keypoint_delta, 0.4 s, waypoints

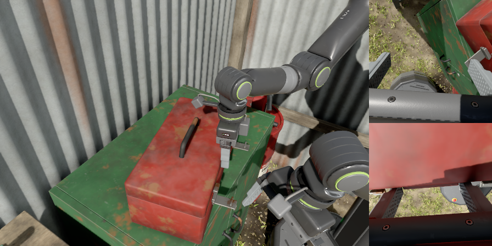R 131 520 527, 7 100 -2, 32 0 95, 80. L 167 473 277, -27 96 7, -45 -19 87, 110. Camera 670, 1 63 78, 100 -2 0

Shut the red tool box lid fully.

R501505500496500480509500517 L500500499499501500499500500
